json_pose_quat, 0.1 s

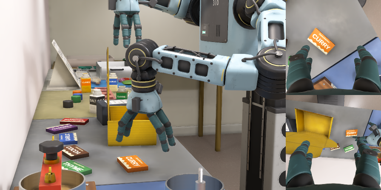R 410 39 323, 0 0 -100, 0 100 0, 112, tips 19 -66 131, 19 66 131, -19 66 131, -19 -66 131. L 417 249 87, -7 -14 -99, -71 71 -5, 112, tips 19 66 131, 19 -66 131, -19 -66 131, -19 66 131. Base. Camera 714 1249 385, -28 -95 -17, -96 28 0
{"right": {"position": [0.410, 0.039, 0.323], "rotation": [0.001, 0.000, -1.000, 0.001], "gripper": 0.112, "thumb": [0.019, -0.066, 0.131], "index": [0.019, 0.066, 0.131], "middle": [-0.019, 0.066, 0.131], "ring": [-0.019, -0.066, 0.131]}, "left": {"position": [0.417, 0.249, 0.087], "rotation": [0.057, 0.380, -0.922, 0.051], "gripper": 0.112, "thumb": [0.019, 0.066, 0.131], "index": [0.019, -0.066, 0.131], "middle": [-0.019, -0.066, 0.131], "ring": [-0.019, 0.066, 0.131]}, "base": [0.000, 0.000, 0.000]}

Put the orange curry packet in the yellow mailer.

{"left": {"position": [0.433, 0.212, 0.069], "rotation": [0.020, 0.143, -0.989, 0.024]}}
